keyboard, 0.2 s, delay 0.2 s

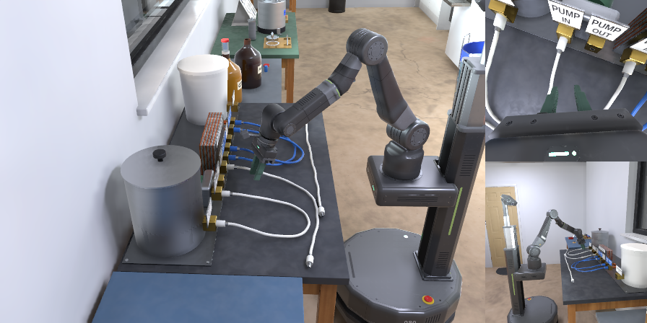R 18 913 1387, -32 94 -11, -35 -1 94, 31. Base. Camera 1020, -2 53 85, 100 3 0

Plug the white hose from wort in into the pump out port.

> d23 f1 s44 q8
